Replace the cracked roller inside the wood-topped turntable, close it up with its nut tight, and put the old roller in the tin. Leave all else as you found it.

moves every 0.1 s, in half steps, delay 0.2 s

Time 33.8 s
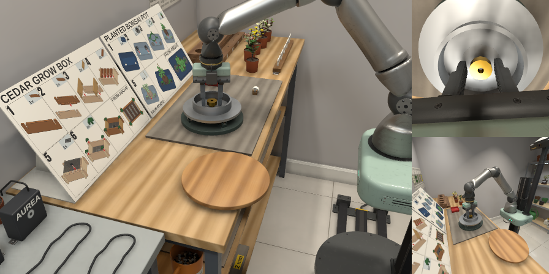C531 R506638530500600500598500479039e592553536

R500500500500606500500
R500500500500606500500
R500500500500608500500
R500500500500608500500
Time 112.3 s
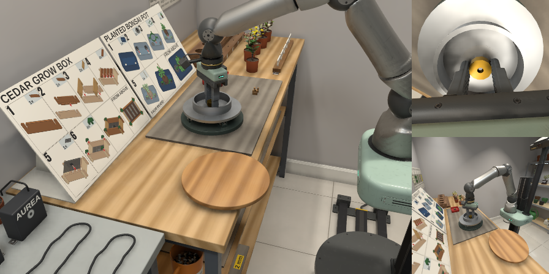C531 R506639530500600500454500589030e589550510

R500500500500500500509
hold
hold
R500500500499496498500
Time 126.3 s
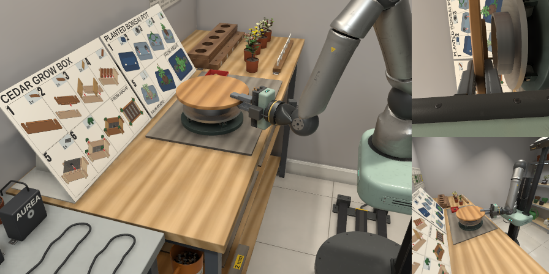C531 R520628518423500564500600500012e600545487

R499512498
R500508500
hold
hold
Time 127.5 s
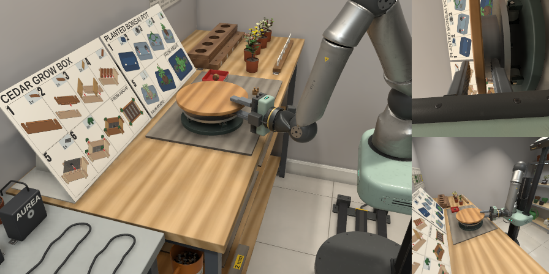C531 R521632518423500564500600500030e597547485

R542500467
R544486460494500492520
R534466457482500479500
R522444460473502466500
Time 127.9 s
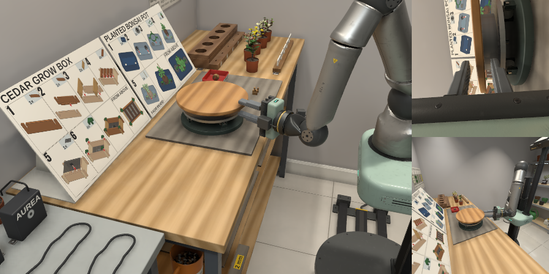C531 R529631511423503564502600499044e603544484

R510430461465502454500
R503424462462500451500
R502426460461498454500
R501438467469498463500
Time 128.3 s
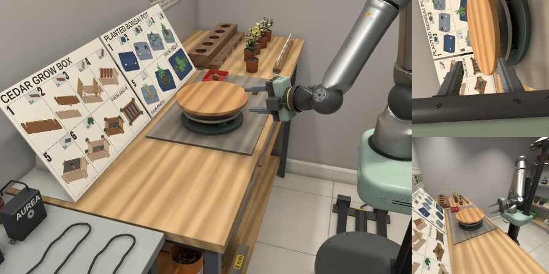C531 R532617502430541559532591474050e631531498

R501458478478498474500
R501480487489500485500
hold
R500500500499500498500
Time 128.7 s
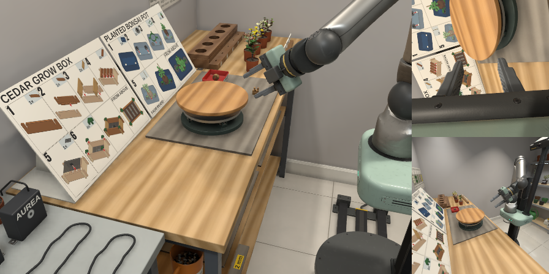C531 R532607497440564549549577459050e640530503

hold
hold
hold
hold
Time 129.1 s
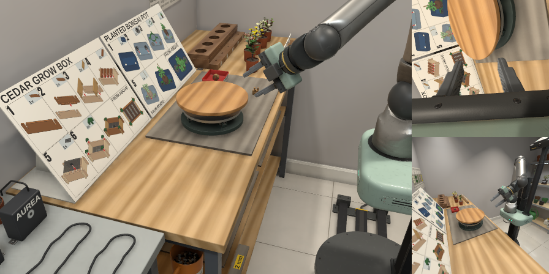C531 R532606496441565548550576459050e640530503

hold
hold
hold
hold
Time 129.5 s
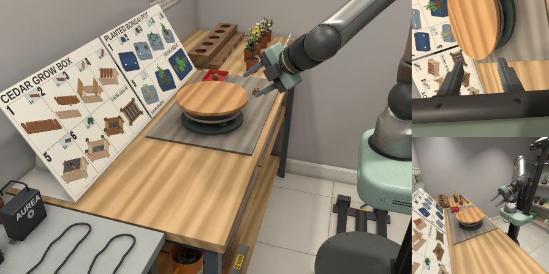C531 R532607496441565548550576459050e640530503

hold
hold
hold
hold
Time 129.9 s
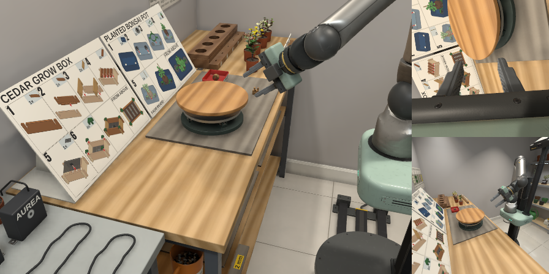C531 R532607497441565548550576459050e640530503

done
